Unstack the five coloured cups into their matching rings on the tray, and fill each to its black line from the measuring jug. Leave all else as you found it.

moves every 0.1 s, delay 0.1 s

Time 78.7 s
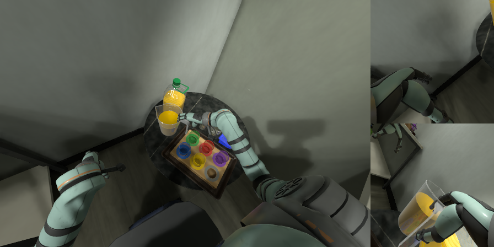C556 R518629330466593511414465537051t513507605i517571606m503569606e593614259 L441632280500600500565500424081t513510603i518411604m503411605e433621199 E471539

R466498478501494503500
R470497481501494503500e481509498
R475496484501496503500
R481495488501497503500
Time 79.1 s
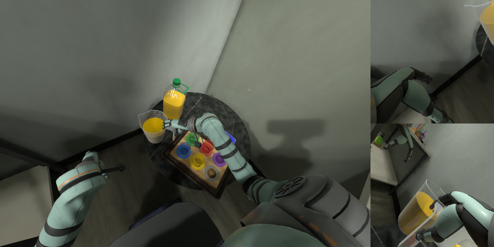C556 R502631321466594508411465529051t513507605i517571606m503569606e585618259 L442632280500600500565500424081t513510603i518411604m503411605e433621199 E471539

R487495491i501492500
R493496494501499502500
R497495497501499502500
R500495499501499503500
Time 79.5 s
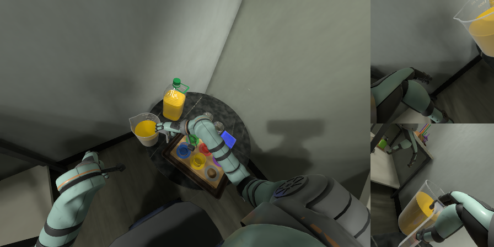C556 R496631317465594507410465527051t513507605i518571606m503569606e581619259 L442632280500600500565500424081t513510603i518411604m503411605e433621199 E471539

R501495499501500504500
hold
R500495499502500503500
hold
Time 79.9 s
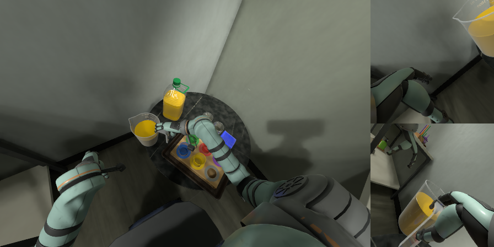C556 R496630317464593507411464526051t513507605i518571606m503569606e581619259 L442632280500600500565500424081t513510603i518411604m503411605e433621199 E471539

R500495498501500503500
R501495498
hold
B500501499
